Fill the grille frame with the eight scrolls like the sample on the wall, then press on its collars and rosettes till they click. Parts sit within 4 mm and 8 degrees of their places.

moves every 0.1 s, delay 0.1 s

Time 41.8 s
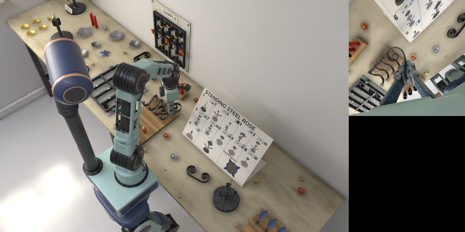C553 R491822505500600499526499403002e462701440

R459505548501489501500
R459506548501489501500
R459507547501490501500
R460509548501490500500
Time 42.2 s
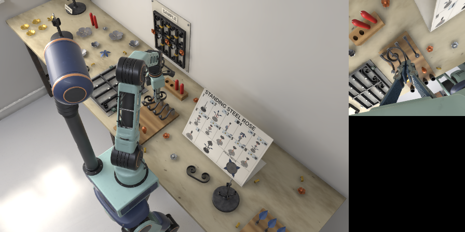C553 R471825528500600499544499410002e460708458

R461511547501490500500
R460513547501491501500
R459515547501492501500
R461517546501493500500
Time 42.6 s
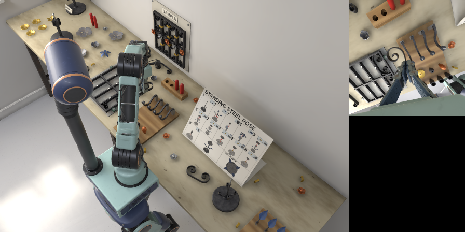C553 R456829546500600499555499416002e457716471

R461519546502494500500
R462523545502494500500
R465525542501495500500
R468529538501496501500
